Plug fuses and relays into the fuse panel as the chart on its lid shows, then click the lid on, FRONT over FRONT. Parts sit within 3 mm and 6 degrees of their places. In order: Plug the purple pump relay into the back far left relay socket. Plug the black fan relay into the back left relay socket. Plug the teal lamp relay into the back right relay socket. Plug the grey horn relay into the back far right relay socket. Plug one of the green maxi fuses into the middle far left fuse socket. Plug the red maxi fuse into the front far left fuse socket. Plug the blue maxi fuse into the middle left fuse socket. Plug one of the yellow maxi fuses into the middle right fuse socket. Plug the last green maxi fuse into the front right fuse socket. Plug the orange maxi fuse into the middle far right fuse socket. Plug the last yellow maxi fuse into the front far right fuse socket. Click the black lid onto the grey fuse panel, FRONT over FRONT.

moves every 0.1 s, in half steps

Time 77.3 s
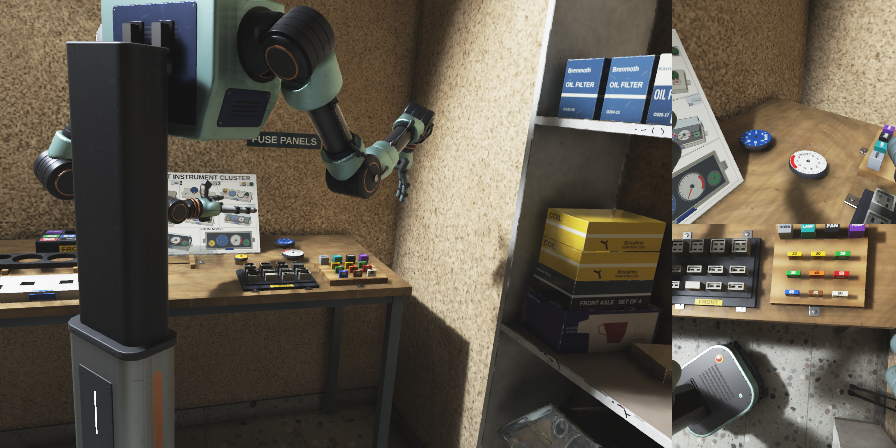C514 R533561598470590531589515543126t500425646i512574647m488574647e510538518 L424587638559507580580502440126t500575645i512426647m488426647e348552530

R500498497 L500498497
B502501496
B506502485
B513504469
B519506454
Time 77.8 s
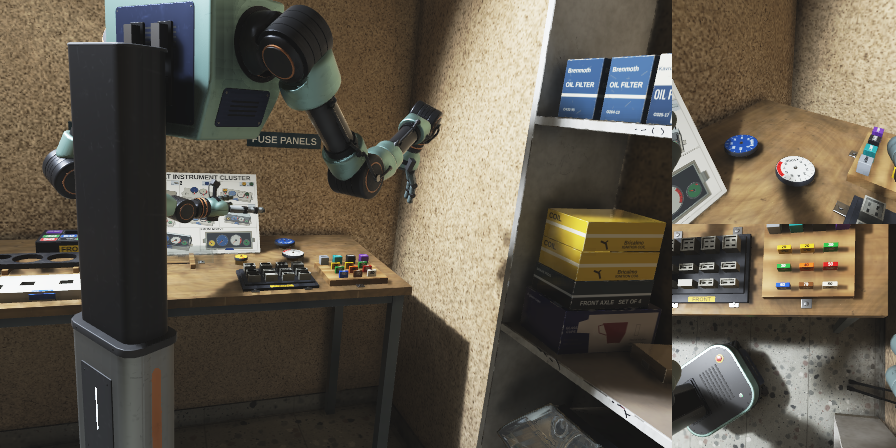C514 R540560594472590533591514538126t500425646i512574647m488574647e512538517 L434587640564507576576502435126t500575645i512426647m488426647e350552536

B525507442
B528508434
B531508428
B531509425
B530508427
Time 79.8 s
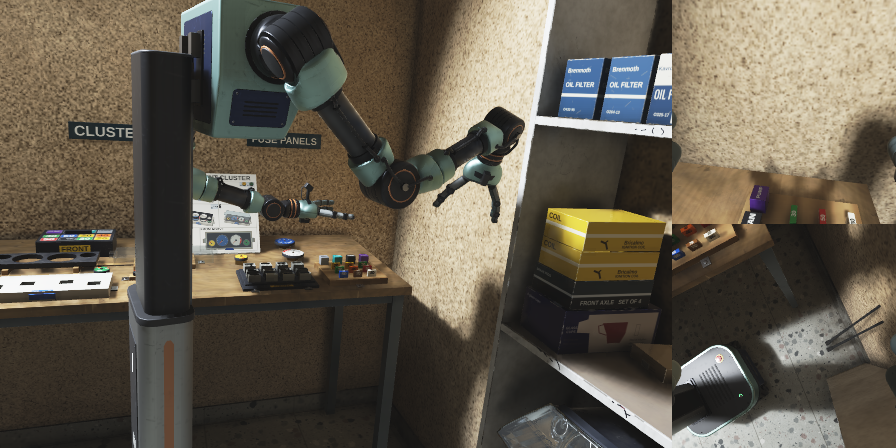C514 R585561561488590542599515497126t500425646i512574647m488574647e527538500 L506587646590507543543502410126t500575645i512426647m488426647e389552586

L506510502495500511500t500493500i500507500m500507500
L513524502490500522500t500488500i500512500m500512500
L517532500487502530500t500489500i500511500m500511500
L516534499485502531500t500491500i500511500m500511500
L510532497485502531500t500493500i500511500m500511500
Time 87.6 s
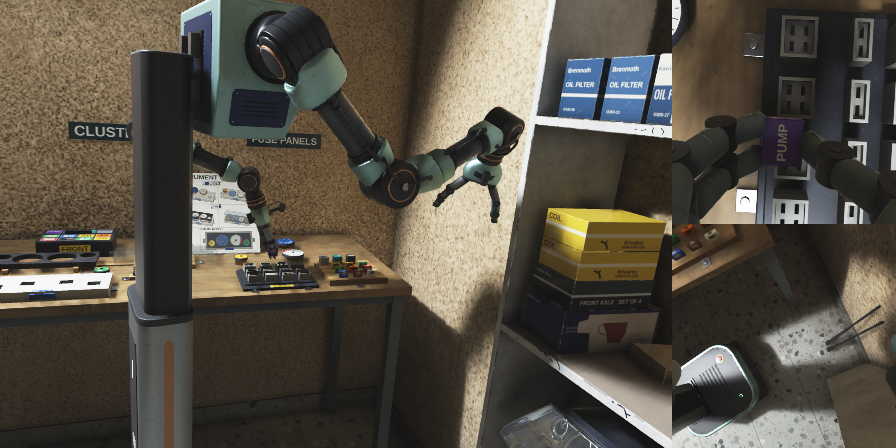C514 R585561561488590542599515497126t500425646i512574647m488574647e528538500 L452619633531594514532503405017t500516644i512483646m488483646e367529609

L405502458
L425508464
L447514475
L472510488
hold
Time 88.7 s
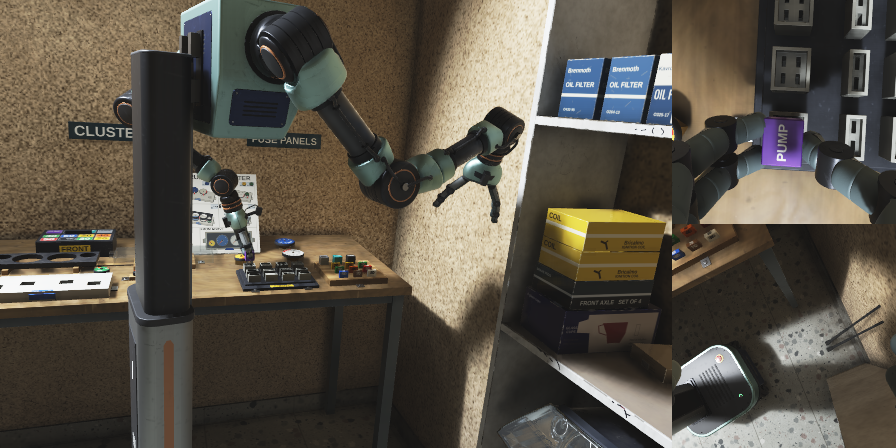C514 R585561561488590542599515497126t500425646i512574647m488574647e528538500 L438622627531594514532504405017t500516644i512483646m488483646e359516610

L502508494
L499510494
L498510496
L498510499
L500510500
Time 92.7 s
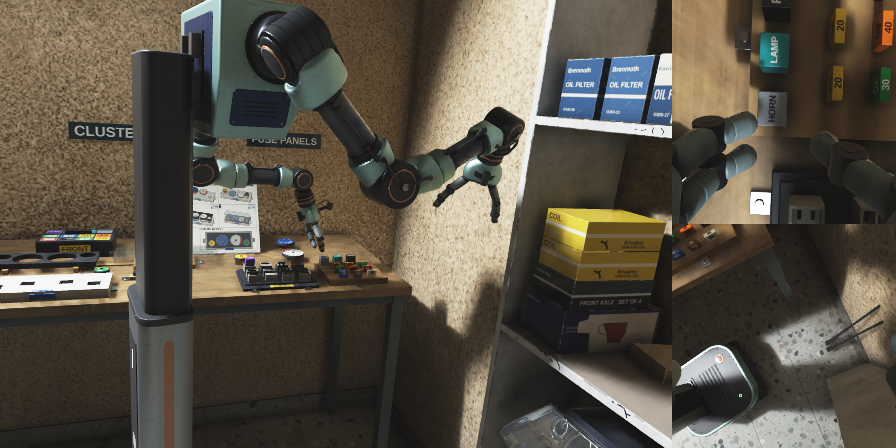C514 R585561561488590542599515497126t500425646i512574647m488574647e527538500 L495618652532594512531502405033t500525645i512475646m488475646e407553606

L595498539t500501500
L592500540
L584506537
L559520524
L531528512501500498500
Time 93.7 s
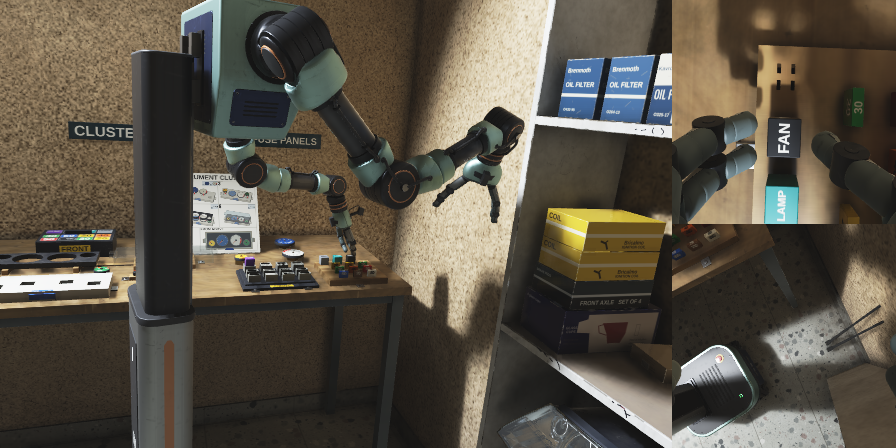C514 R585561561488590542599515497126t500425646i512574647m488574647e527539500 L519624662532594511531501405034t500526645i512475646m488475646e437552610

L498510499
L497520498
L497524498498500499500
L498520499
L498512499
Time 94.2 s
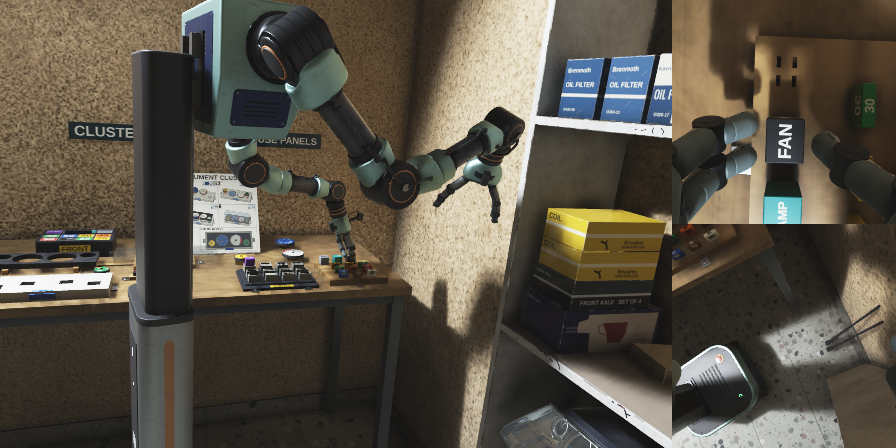C514 R585561561488590542599515497126t500425646i512574647m488574647e527538500 L519629663533594510531500405034t500526645i512475646m488475646e438552610

hold
hold
Lt500497500i500504500m500503500
Lt500496500m500504500
Li500505500m500504500
Lt500496500i500504500m500504500
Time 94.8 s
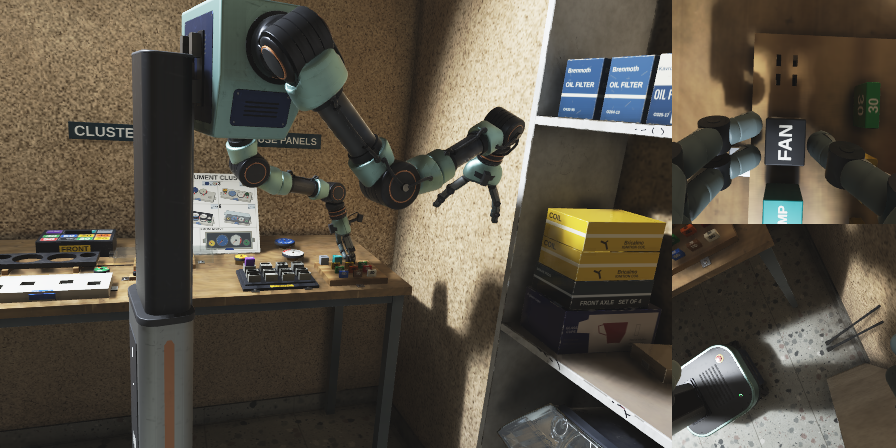C514 R585561561488590542599515497126t500425646i512574647m488574647e527539500 L519629663533594510531500405027t500523645i512479646m488478646e439552610

Lt500496500i500504500m500504500
Lt500496500i500504500m500504500
Lt500501500i500501500m500504500
Lt500493498i500506499m500505499
Lt500476489i500518492m500517493
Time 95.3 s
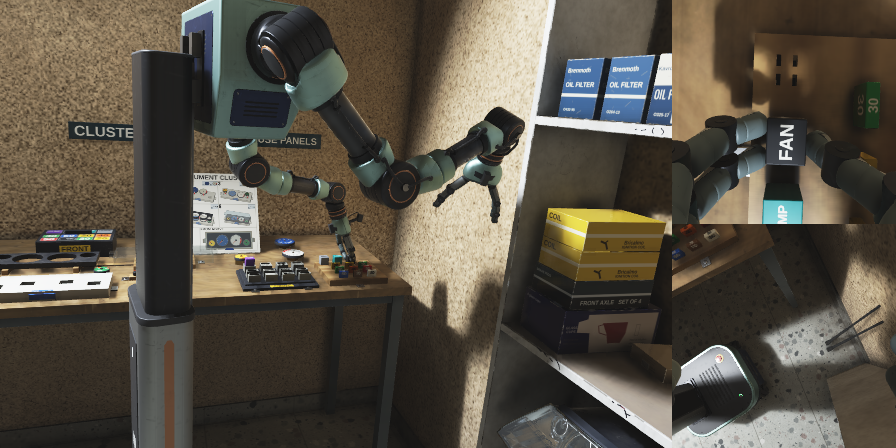C514 R585561561488590542599515497126t500425646i512574647m488574647e527538500 L519629663533594510531500405020t500520645i512483647m488483646e439552610

Lt500462477i500529485m500528486
L500494497t500460473i500533482m500532483
L500474497t500461474m500532483
L497452498t500462475i500533482
L486440492
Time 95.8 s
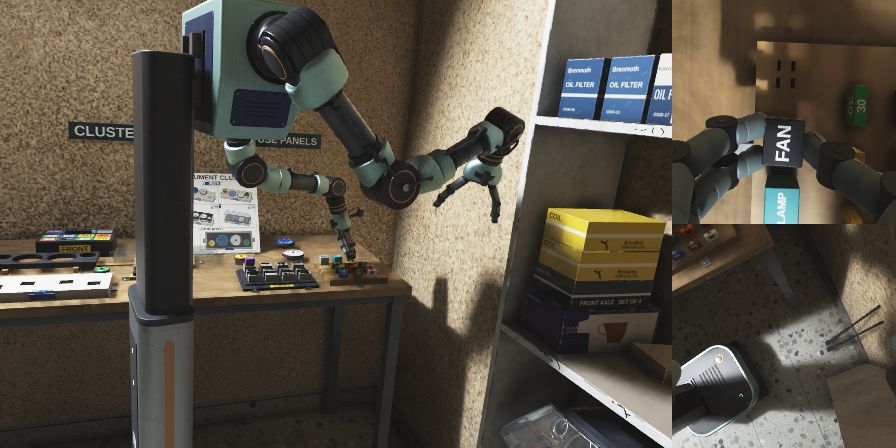C514 R585561561488590542599515497126t500425646i512574647m488574647e527538500 L518623662533594511531500405017t500517644i512483646m488483646e437552610

L471442485
L442464472502500501500
L417486462
L403502454
L403502454500500500500
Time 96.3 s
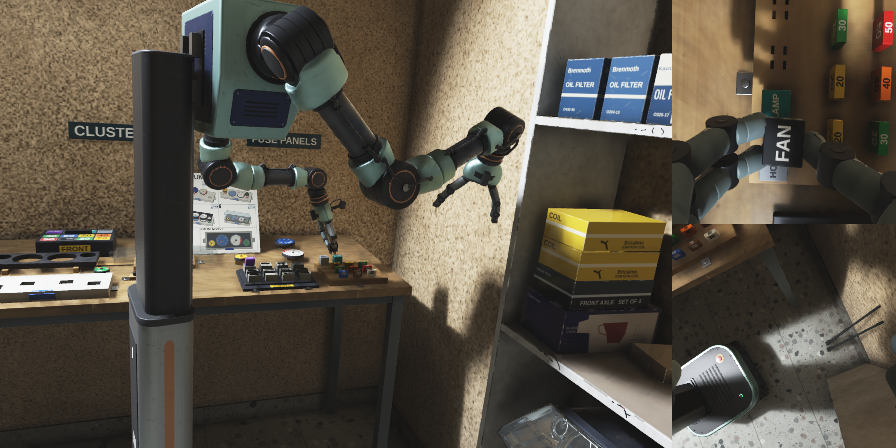C514 R585561561488590542599515497126t500425646i512574647m488574647e527539500 L500618654532594512531501405017t500517644i512483646m488483646e416554607

L401502453502500501500
L404502455
L404502455
L406502453500500500500
L401502453502500501500
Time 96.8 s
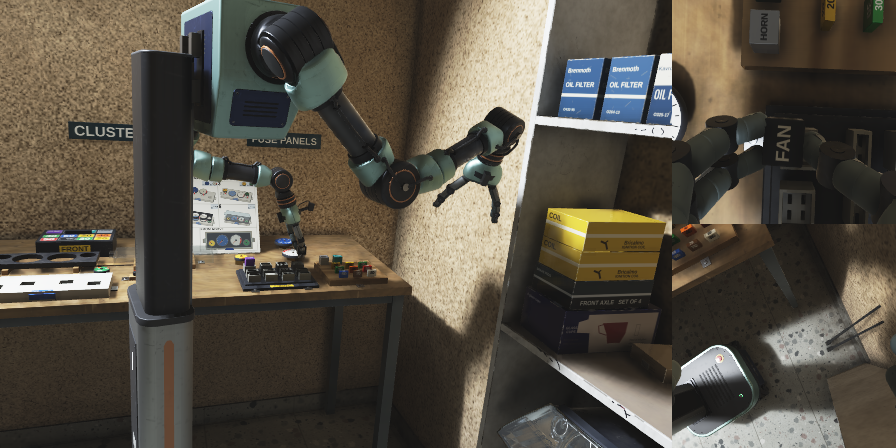C514 R585561561488590542599515497126t500425646i512574647m488574647e527538500 L475619642532594513531502405017t500517644i512483646m488483646e387546605

L401502453
L403502454
L407504455503500500500
L429508465
L451512476
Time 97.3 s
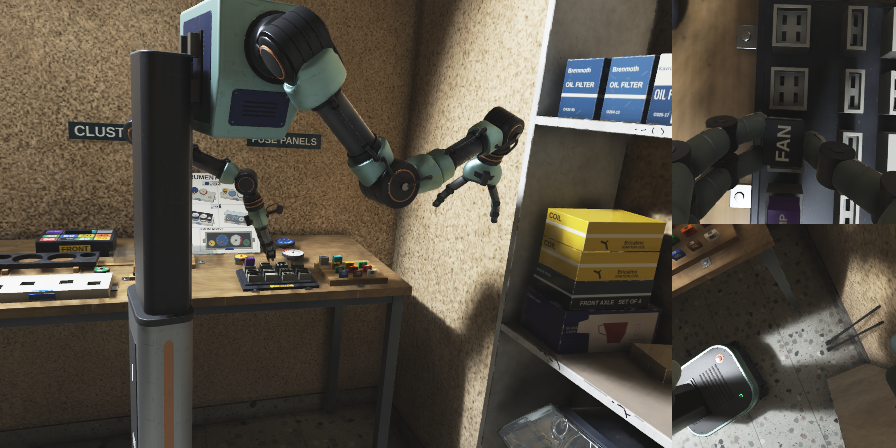C514 R585561561488590542599515497126t500425646i512574647m488574647e528538500 L452620632532594514531504405017t500517644i512483646m488483646e366529606

L475510487t500462476m500533482
hold
hold
hold
hold
L498500496499498502500
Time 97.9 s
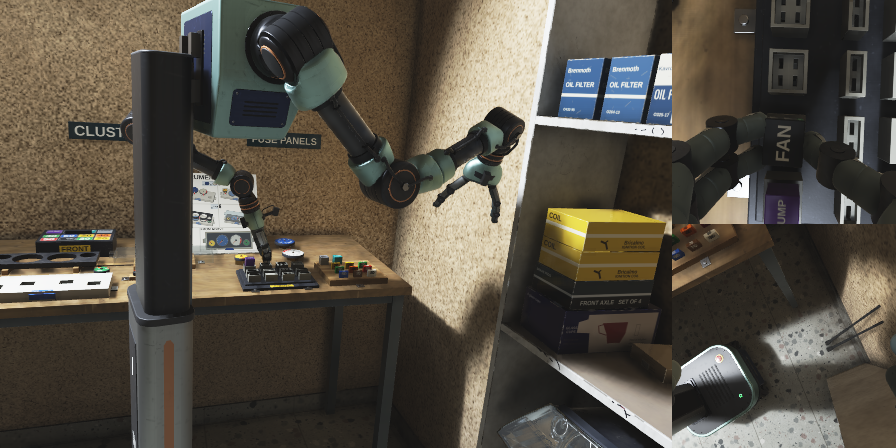C514 R585561561488590542599515497126t500425646i512574647m488574647e528538500 L451621631532594514531504405017t500517644i512483646m488483646e365528606

L498506496499496502500
L500508497
L500510497
L500510497
L498510499
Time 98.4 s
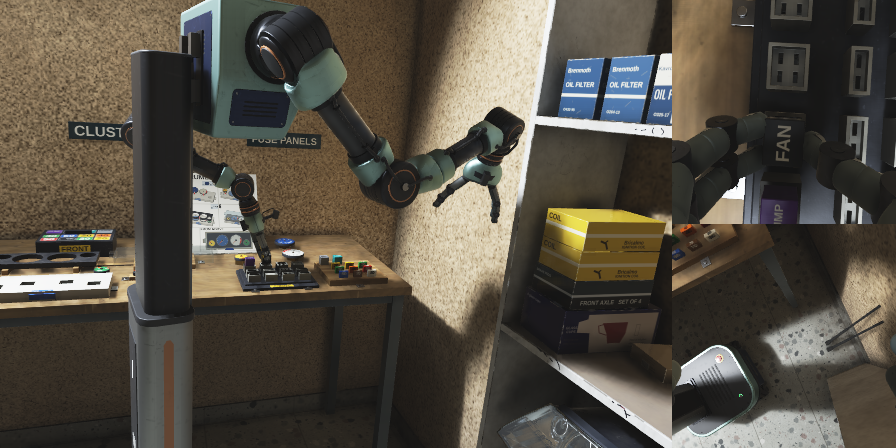C514 R585561561488590542599515497126t500425646i512574647m488574647e527538500 L451624631531594514533504406017t500517644i512483646m488483646e366530603

L498510499
L497512498
L497516498
L498518499
L497520498
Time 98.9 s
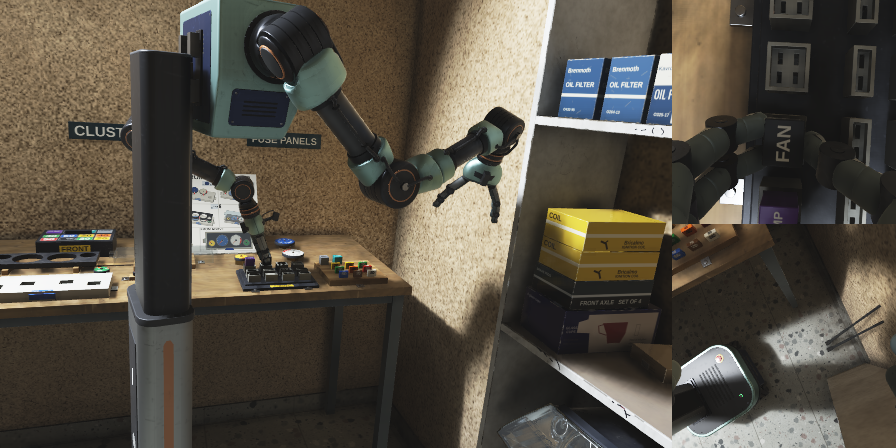C514 R585561560488590542599515497126t500425646i512574647m488574647e528538500 L451625631531594515533504406017t500517644i512483646m488483646e366532601

L497524498t500462475i500533483m500532484
L496526499499498502500
L496530499
L497534500
L500498503499500502500
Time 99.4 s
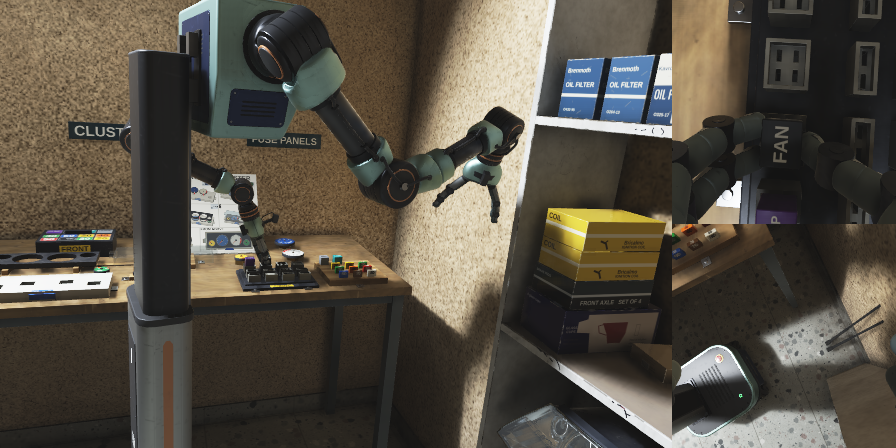C514 R585561560488590542599515497126t500425646i512574647m488574647e528538500 L451627630532594516533505406016t500515642i512482645m488481646e367534599

hold
hold
hold
hold
hold
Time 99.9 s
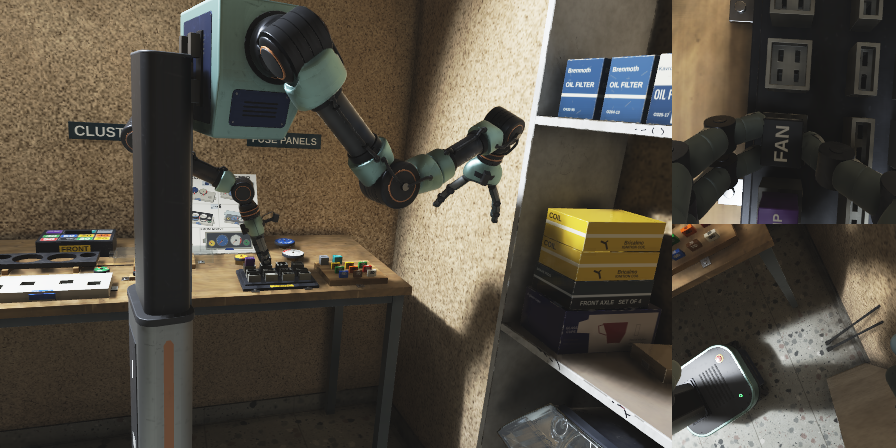C514 R585561560488590542599515497126t500425646i512574647m488574647e528538500 L451626630531594515533504406017t500516643i512482646m488482646e367533600

L498496499499500502500t500474486i500523490m500522490
L498498499t500493498i500506499m500506499
Lt500501500i500499500m500499500
Lt500502500i500498500m500498500
L498496499t500502500i500497500m500497500
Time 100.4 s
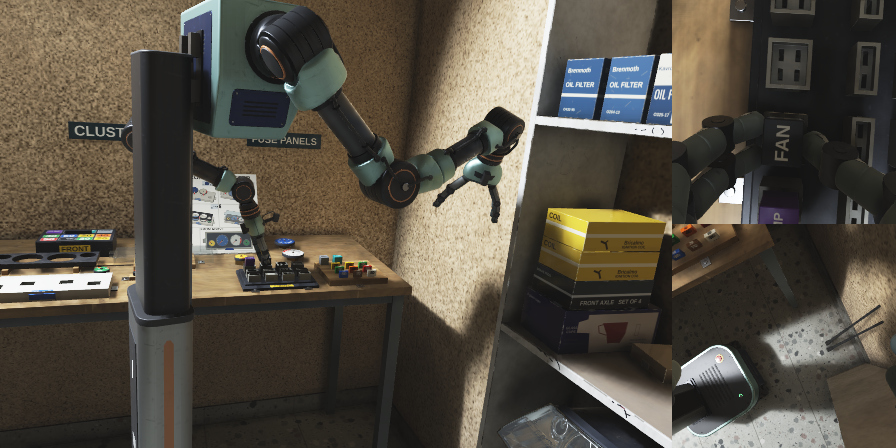C514 R585561561488590542599515497126t500425646i512574647m488574647e528538500 L451626631530594515533504406022t500519644i512480647m488480647e367533600

L498492499
L498474499m500498500
L504458501t500502500i500498500m500498500
L526456511t500502499
L553468525498500499500t500502501i500497500m500498500
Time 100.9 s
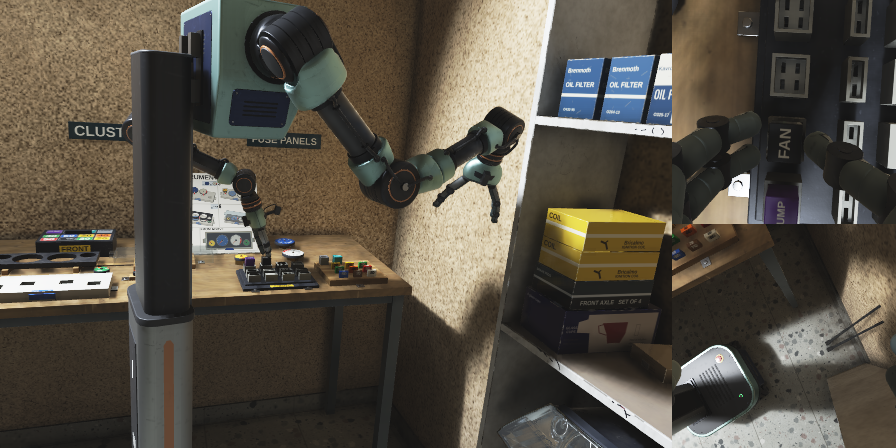C514 R585561561488590542599515497126t500425646i512574647m488574647e528538500 L453620632530594515533504406027t500522644i512477647m488477647e366529606

R500500497 L577482537498502499500t500503501m500498500
L588494542498502499500t500503502
L592498543t500503501
L592498543498500499500m500499500
L591496541498502499500
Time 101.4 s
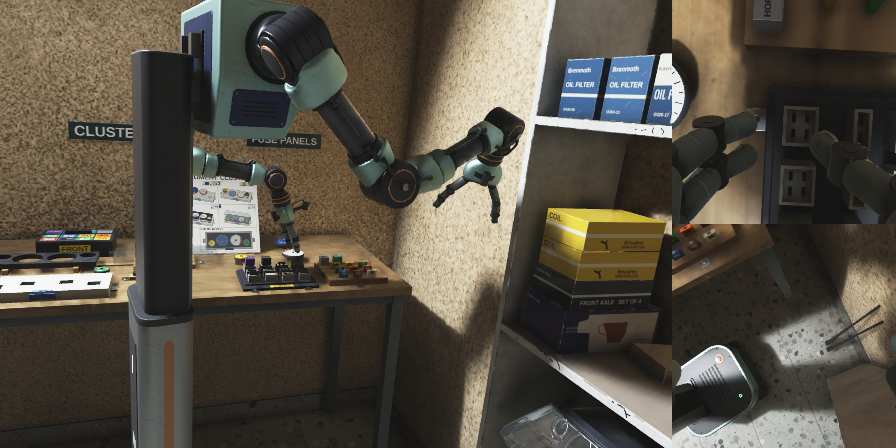C514 R585561561488590542599515497126t500425646i512574647m488574647e527538500 L475618643531594513532502405033t500525645i512475647m488475647e385545606

L589496543
L591498544
L589498543498500499500
L586502541
L578506538500502497500
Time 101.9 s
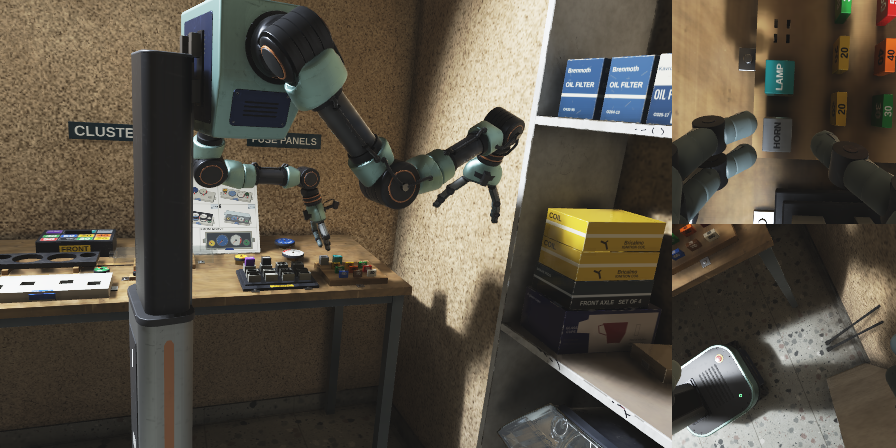C514 R585561561488590542599515497126t500425646i512574647m488574647e527538500 L499618655532594511531500405033t500526645i512475647m488475647e413553608

L556520525
L530528513
L509520504
hold
hold
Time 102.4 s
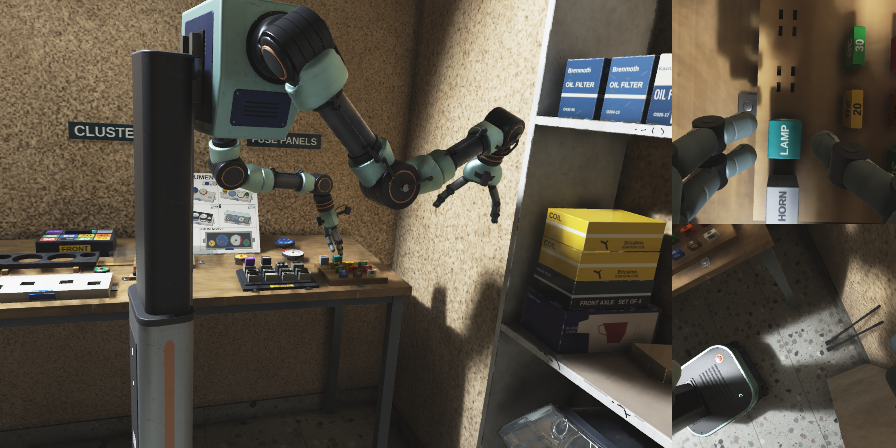C514 R585561561488590542599515497126t500425646i512574647m488574647e527539500 L508623659533594510530500405033t500526645i512475647m488475647e424554608

hold
hold
hold
L498512496
L498524496499498502500
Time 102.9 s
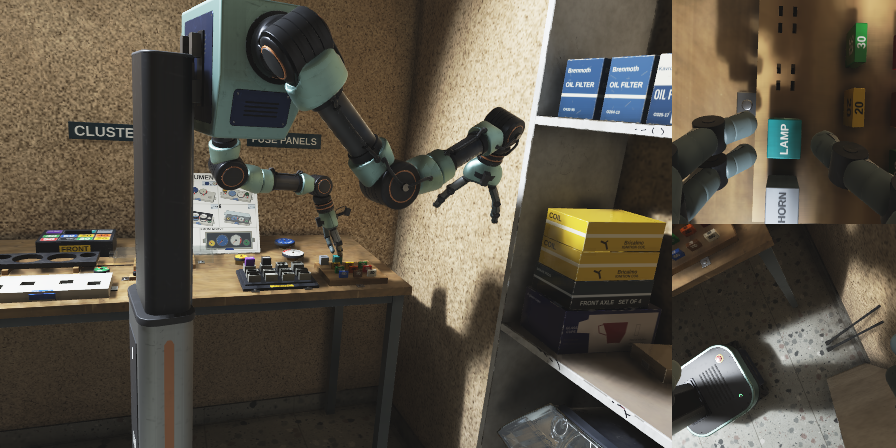C514 R585561561488590542599515497126t500425646i512574647m488574647e527538500 L507625659532594510531500405033t500526645i512475647m488475647e424554608

L497530498
L498524499
L498514499
hold
hold
Lt500496500i500504500m500505500
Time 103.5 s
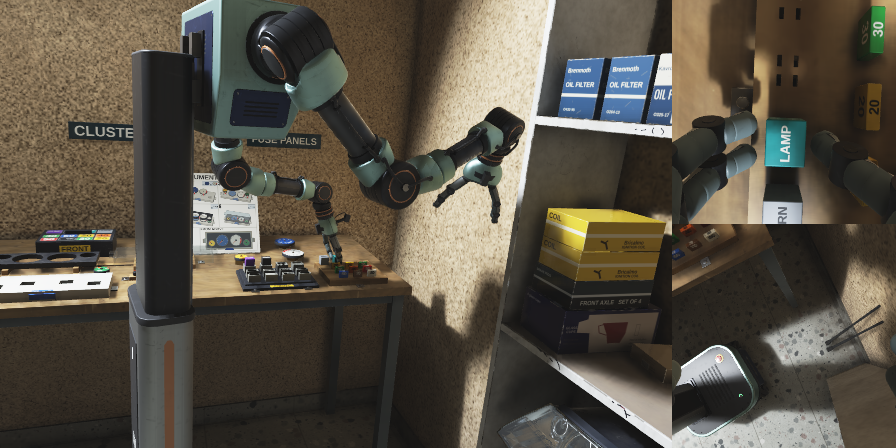C514 R585561561488590542599515497126t500425646i512574647m488574647e527538500 L508629659532594510531500405033t500526645i512475647m488475647e426554607

Lt500495500i500505500
Li500505500m500506500
Lt500495500i500505500m500506500
Lt500495500i500505500m500506500
Lt500501500i500505500m500503500
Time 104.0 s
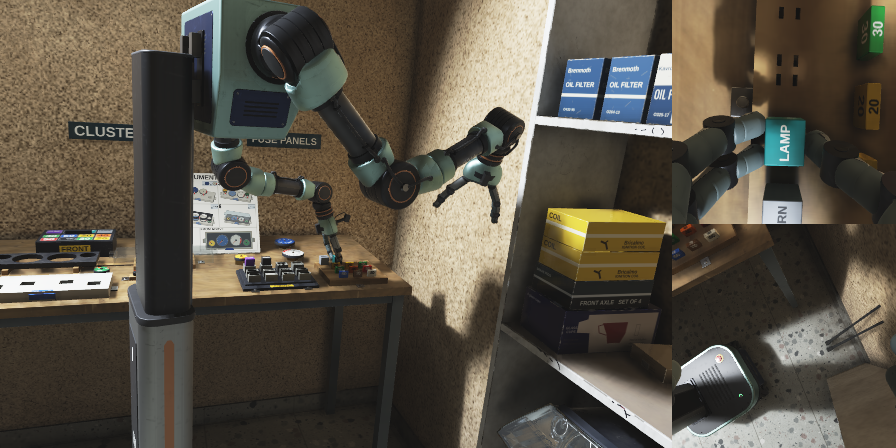C514 R585561561488590542599515497126t500425646i512574647m488574647e527539500 L507629659532594510531500405021t500520646i512481647m488482647e426554607

Lt500492497i500506498m500507497
Lt500475488i500518492m500519491
Lt500461476i500529485m500530484
Lt500459472i500532482m500532482
L500494497m500533483
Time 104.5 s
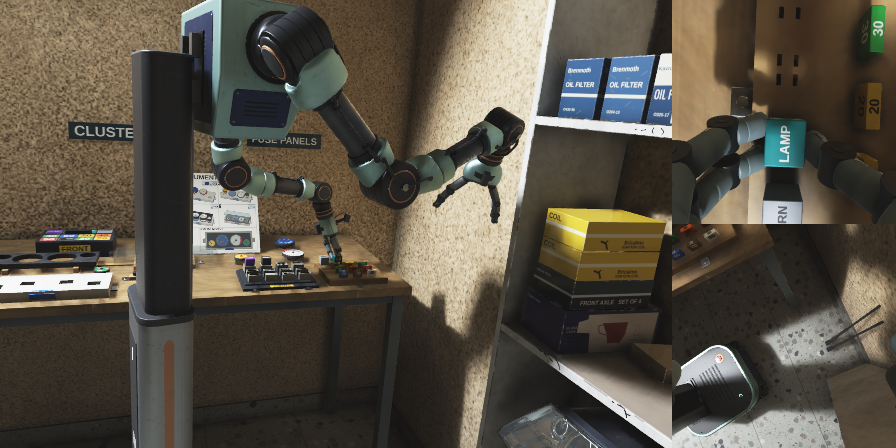C514 R585561561488590542599515497126t500425646i512574647m488574647e527539500 L507630659532594510531500405017t500518644i512484646m488484646e426554607

L500474497t500461474
L497454498m500533482
L490442493
L475444487
L447466471503500500500
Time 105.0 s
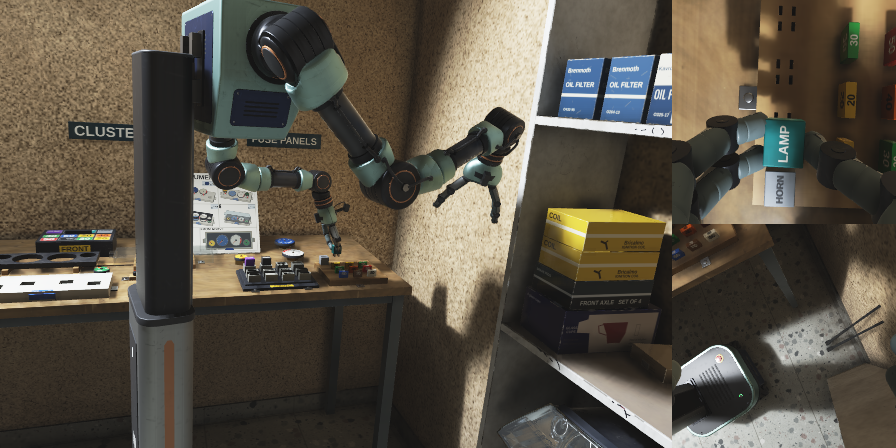C514 R585561561488590542599515497126t500425646i512574647m488574647e527539500 L505619657532594510531500405017t500517644i512483646m488484646e420554608

L422490458
L408502450
L410502451502500501500
L407504447
L409504449502500501500
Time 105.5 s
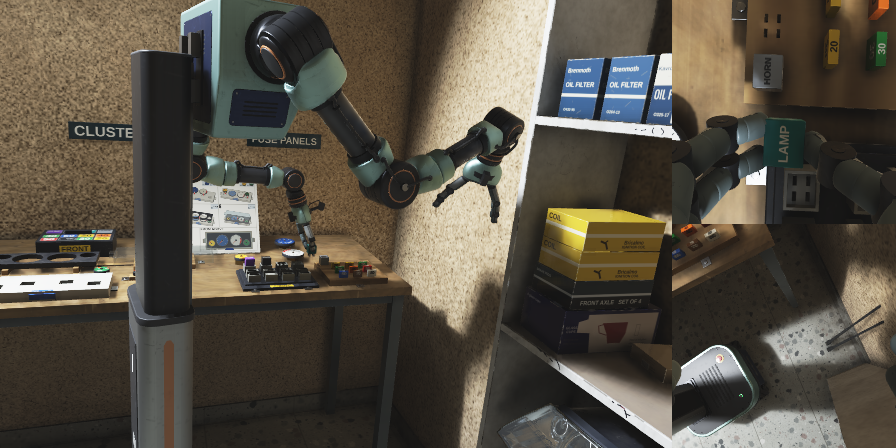C514 R585561561488590542599515497126t500425646i512574647m488574647e527538500 L483618646531594513532502405017t500517644i512483646m488484646e394550605

L408504450
L413504454503502500500
L432508462
L453514472
L476510486
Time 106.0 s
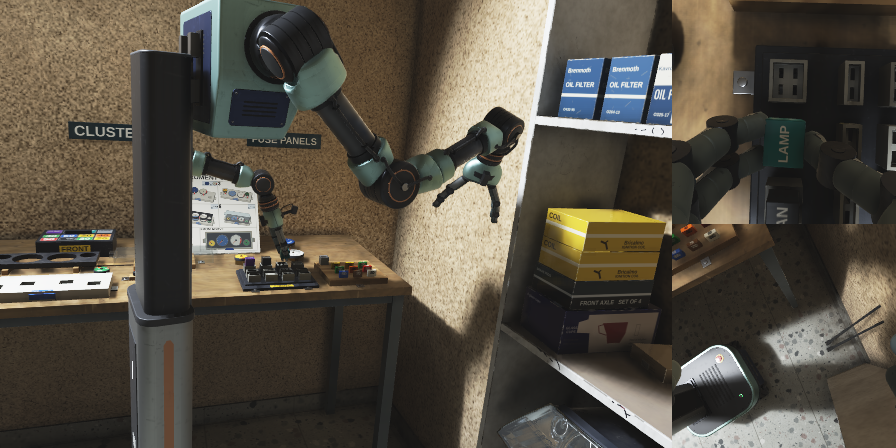C514 R585561561488590542599515497126t500425646i512574647m488574647e527538500 L464621635532594514531504405017t500517644i512483646m488484646e374539603

hold
hold
hold
hold
L498502499500498503500
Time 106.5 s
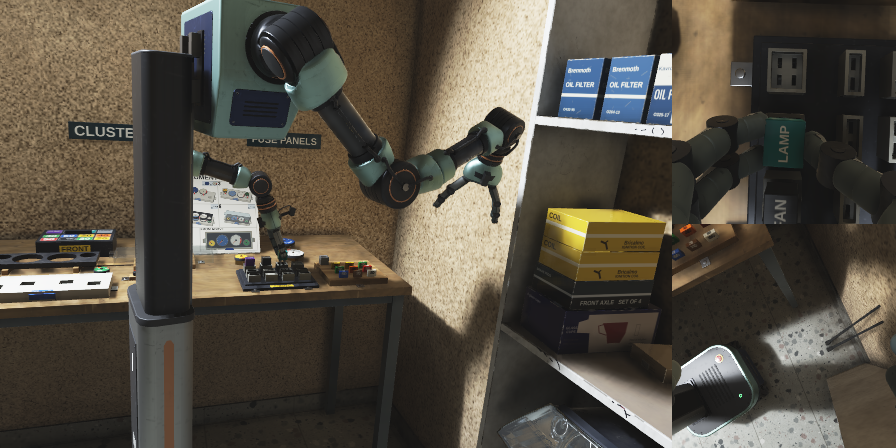C514 R585561561488590542599515497126t500425646i512574647m488574647e527538500 L463621635531594514531503405017t500517644i512483646m488484646e374538603

L500506497500496503500
L501510498
L498510499
L498510499
L500510497
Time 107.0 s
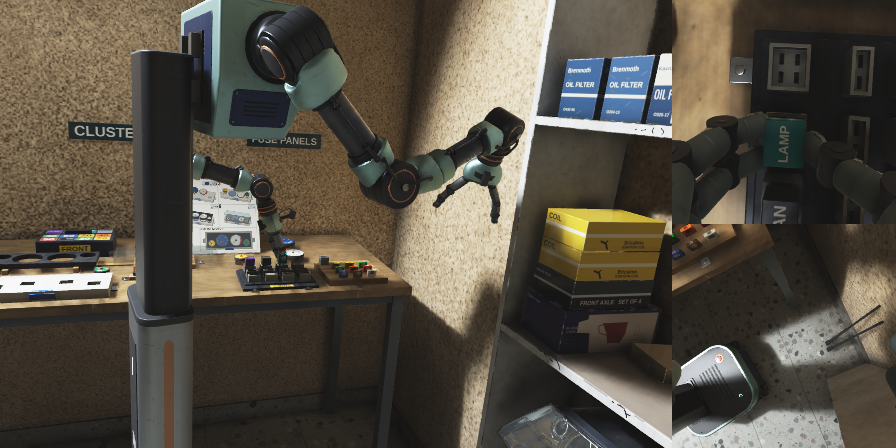C514 R585561561488590542599515497126t500425646i512574647m488574647e527538500 L463624635530594514532504405017t500517644i512483646m488484646e376541600

L498510499
L498512499
L498516499t500462476i500533482m500534482
L498518499
L497520498
